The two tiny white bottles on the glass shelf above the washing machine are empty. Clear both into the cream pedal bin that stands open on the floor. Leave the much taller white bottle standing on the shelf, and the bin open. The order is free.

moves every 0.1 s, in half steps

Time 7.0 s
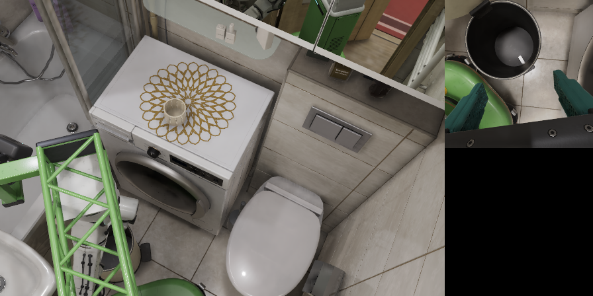C565 R426941370476597502522503598094e415865289

hold
R500494500
R500480500e500482500
R500462500e500464500
R500452500e500454500
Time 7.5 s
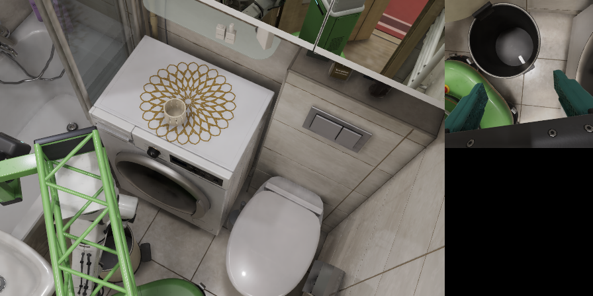C565 R426935370476597502522503598094e415861289

R500450500e500456500
R500454500e500458500
R500466500e499460502
R500484500e501472503
R500496500
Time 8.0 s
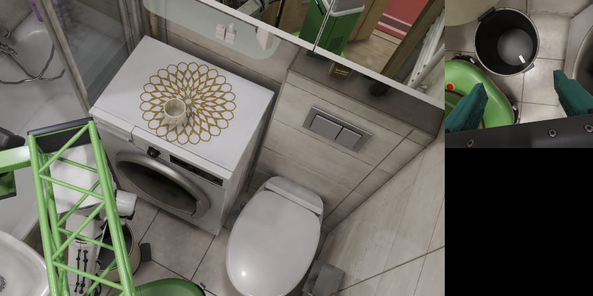C565 R426927370476597502522503598094e415850289

hold
hold
hold
hold
R529494497498498495460
R562488494499498488460
